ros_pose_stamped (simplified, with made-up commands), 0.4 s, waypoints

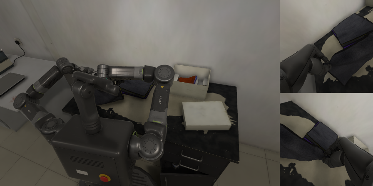R 476 76 211, 2 5 -100, 99 -15 1, 0, tips 14 37 125, 16 54 126, 6 44 66, -10 42 59, -22 41 53. L 506 282 214, 1 -6 -100, -99 15 -2, 0, tips 16 -36 125, 17 -53 126, 6 -45 66, -10 -42 58, -21 -41 53. Base. Camera -209 -303 870, 68 23 -70, 22 -97 -10
right_pose: {position: {x: 0.4761, y: 0.0762, z: 0.2111}, orientation: {x: -0.757, y: -0.653, z: -0.023, w: 0.010}}
right_gripper: {position: 0.0000}
right_thumb: {thumb_x: 0.0140, thumb_y: 0.0371, thumb_z: 0.1247}
right_index: {index_x: 0.0161, index_y: 0.0545, index_z: 0.1262}
right_middle: {middle_x: 0.0064, middle_y: 0.0444, middle_z: 0.0664}
right_ring: {ring_x: -0.0103, ring_y: 0.0422, ring_z: 0.0587}
right_little: {little_x: -0.0218, little_y: 0.0411, little_z: 0.0531}
left_pose: {position: {x: 0.5064, y: 0.2817, z: 0.2135}, orientation: {x: 0.653, y: -0.757, z: 0.025, w: 0.015}}
left_gripper: {position: 0.0000}
left_thumb: {thumb_x: 0.0163, thumb_y: -0.0364, thumb_z: 0.1246}
left_index: {index_x: 0.0169, index_y: -0.0533, index_z: 0.1262}
left_middle: {middle_x: 0.0063, middle_y: -0.0446, middle_z: 0.0659}
left_ring: {ring_x: -0.0104, ring_y: -0.0422, ring_z: 0.0584}
left_little: {little_x: -0.0214, little_y: -0.0406, little_z: 0.0531}
base: {forward: 0.0000, left: 0.0000, turn_left: 0.000}

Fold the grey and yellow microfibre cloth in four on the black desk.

right_pose: {position: {x: 0.4863, y: 0.0413, z: 0.2729}, orientation: {x: -0.757, y: -0.653, z: -0.022, w: 0.010}}
right_thumb: {thumb_x: 0.0153, thumb_y: 0.0448, thumb_z: 0.1222}
right_index: {index_x: 0.0174, index_y: 0.0449, index_z: 0.1231}
right_middle: {middle_x: 0.0064, middle_y: 0.0443, middle_z: 0.0665}
right_ring: {ring_x: -0.0104, ring_y: 0.0424, ring_z: 0.0581}
right_little: {little_x: -0.0215, little_y: 0.0410, little_z: 0.0532}
left_pose: {position: {x: 0.5163, y: 0.2468, z: 0.2750}, orientation: {x: 0.654, y: -0.756, z: 0.024, w: 0.016}}
left_thumb: {thumb_x: 0.0155, thumb_y: -0.0443, thumb_z: 0.1225}
left_index: {index_x: 0.0182, index_y: -0.0435, index_z: 0.1232}
left_middle: {middle_x: 0.0063, middle_y: -0.0446, middle_z: 0.0656}
left_ring: {ring_x: -0.0106, ring_y: -0.0424, ring_z: 0.0582}
left_little: {little_x: -0.0208, little_y: -0.0405, little_z: 0.0533}
base: {forward: -0.0001, left: 0.0000, turn_left: 0.000}
